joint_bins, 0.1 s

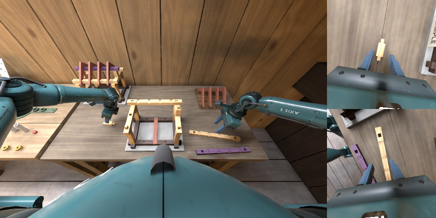R joints 76 66 -100 103 -90 59 -47, 429 -289 121, 5 25 -97, 99 -15 1, 44. L joints 85 35 -123 74 -104 70 135, 523 342 74, 2 41 -91, 100 -4 1, 44. Torso joints 473. Base. Head 0 48. Camera 108 0 619, 67 0 -74, 0 -100 0

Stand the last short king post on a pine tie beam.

128 128 128 128 128 128 128 103 126 127 128 126 128 127 128 102 128 128 128 128 128 128
